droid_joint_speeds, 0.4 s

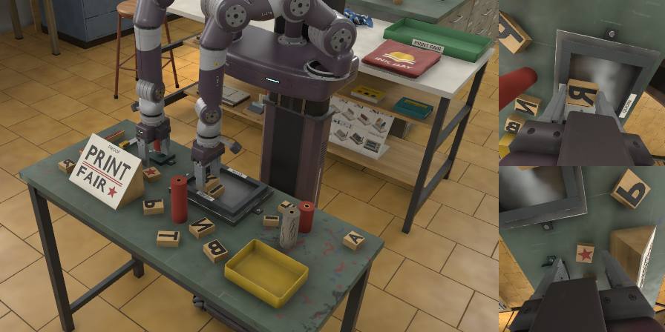R joints -1 47 35 97 -4 2 -85, 379 -184 87, -1 0 -100, 100 0 -1, 74. L joints -35 53 31 92 -1 3 -55, 342 -7 69, 0 0 -100, -100 0 0, 55. Torso joints 841. Base. Camera 1273 764 937, -69 -46 -56, -59 81 5

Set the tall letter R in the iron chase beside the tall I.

[0.00, 0.00, 0.00, 0.00, 0.00, 0.00, 0.00, 0.21, 0.00, 0.14, 0.01, -0.11, -0.01, -0.04, 0.01, 0.52, 0.000, 0.000, 0.000, 0.000]
